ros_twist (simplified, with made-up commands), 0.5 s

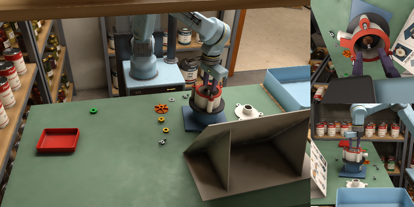R 581 166 165, 0 -1 -100, 94 34 0, 35. Base. Camera 1390 -173 721, -78 14 -61, 17 98 1

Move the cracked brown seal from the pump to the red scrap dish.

twist: {linear: {x: 0.002, y: 0.000, z: -0.100}, angular: {x: 0.01, y: 0.00, z: 0.00}}
gripper: {position: 0.035}
cmd_vel: {linear: {x: 0.000, y: 0.000}, angular: {z: 0.000}}
